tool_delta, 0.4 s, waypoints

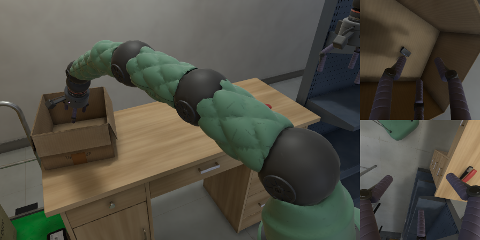R 456 319 678, 0 100 0, -94 0 33, 102. L -412 564 855, -38 86 34, -84 -47 26, 61. Camera 697, 0 57 82, 100 0 0

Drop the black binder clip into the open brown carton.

R500500500500500500500 L481547414500500500539
